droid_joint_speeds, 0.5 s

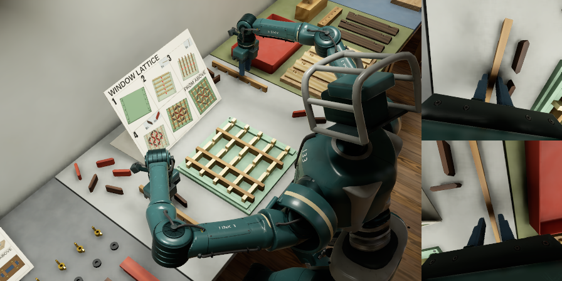R joints 107 38 -120 53 -68 84 12, 592 -374 57, 0 0 -100, -3 -100 0, 28. L joints 113 55 -119 105 -79 78 44, 451 277 24, 0 0 -100, -2 -100 0, 19. Torso joints 250. Base. Camera -140 805 1161, 41 -53 -74, -80 -60 -1

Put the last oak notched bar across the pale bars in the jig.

[0.00, 0.00, 0.00, 0.00, 0.00, 0.00, 0.00, 0.74, 0.02, -0.01, 0.01, 0.00, 0.02, 0.03, 0.00, 1.00, 0.000, 0.000, 0.000, 0.000]
